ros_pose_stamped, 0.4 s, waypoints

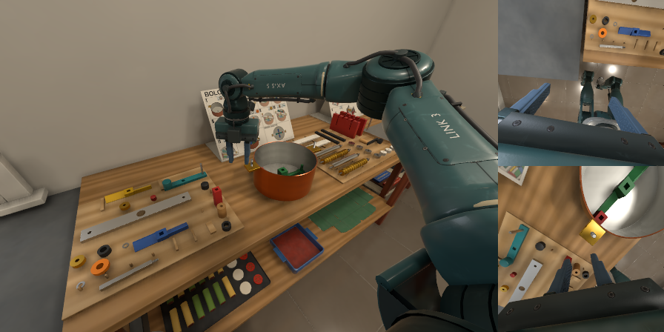R 553 -201 159, -1 -1 -100, -56 -83 1, 36. L 291 248 310, 0 0 -100, 0 -100 0, 110. Base. Head -24 36. Camera 109 -36 477, 74 -33 -59, -41 -91 0
right_pose: {position: {x: 0.5526, y: -0.2005, z: 0.1588}, orientation: {x: 0.956, y: -0.294, z: -0.003, w: 0.006}}
right_gripper: {position: 0.0362}
left_pose: {position: {x: 0.2905, y: 0.2483, z: 0.3104}, orientation: {x: 1.000, y: 0.000, z: 0.000, w: 0.000}}
left_gripper: {position: 0.1100}
base: {forward: 0.0000, left: 0.0000, turn_left: 0.000}
head: {pan: -0.419, tilt: 0.630}

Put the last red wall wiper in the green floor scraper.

right_pose: {position: {x: 0.5423, y: -0.1423, z: 0.1316}, orientation: {x: 1.000, y: -0.010, z: -0.003, w: 0.006}}
left_pose: {position: {x: 0.2907, y: 0.2483, z: 0.3104}, orientation: {x: 1.000, y: 0.000, z: 0.000, w: 0.000}}
head: {pan: -0.421, tilt: 0.630}
